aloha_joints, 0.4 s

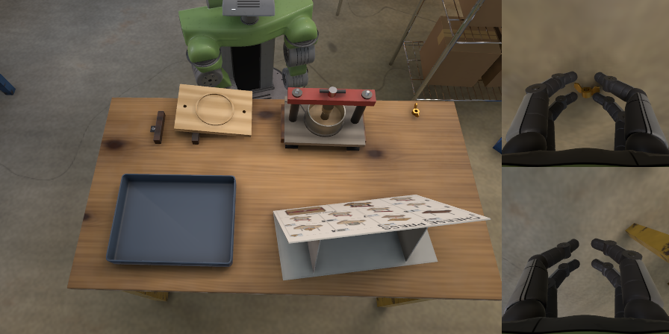R joints 87 -24 85 52 119 150 1, 104 -586 290, 0 0 -100, 86 52 1, 17, tips 18 -17 147, 18 17 147, -18 17 147, -18 -17 147. L joints 0 -1 22 63 154 102 5, 474 170 32, 0 -10 -99, 79 60 -6, 25, tips 18 21 146, 18 -20 147, -18 -20 147, -18 20 147. Torso joints 72. Base. Camera 1070 -230 1790, -41 8 -91, 23 97 -2
[-0.003, -0.015, 0.390, 1.102, 2.694, 1.775, 0.096, 0.19, 0.018, 0.021, 0.146, 0.018, -0.020, 0.147, -0.018, -0.020, 0.147, -0.018, 0.020, 0.147, 1.514, -0.421, 1.482, 0.915, 2.073, 2.614, 0.012, 0.14, 0.018, -0.017, 0.147, 0.018, 0.017, 0.147, -0.018, 0.017, 0.147, -0.018, -0.017, 0.147, 0.072, 0.000, 0.000, 0.000]

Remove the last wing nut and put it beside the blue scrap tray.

[-0.003, -0.029, 0.410, 1.132, 2.673, 1.819, 0.192, 0.20, 0.018, 0.021, 0.147, 0.018, -0.020, 0.147, -0.018, -0.020, 0.147, -0.018, 0.020, 0.147, 1.514, -0.421, 1.482, 0.916, 2.073, 2.614, 0.013, 0.14, 0.019, -0.017, 0.147, 0.018, 0.016, 0.147, -0.018, 0.018, 0.147, -0.018, -0.017, 0.147, 0.072, 0.000, 0.000, 0.000]
